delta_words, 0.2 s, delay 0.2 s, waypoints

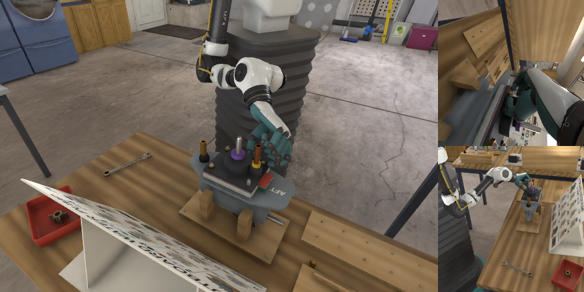R 99 365 406, -39 69 -61, 84 0 -54, 8, tips 18 31 106, 18 63 108, 6 43 74, -10 40 66, -22 39 59. Base. Camera 562, 1 61 79, 100 -1 0

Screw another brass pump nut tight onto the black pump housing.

R right 0 tipaway 0 close 5t500502500i501492499m500500501r500500500l500500499 B500500500
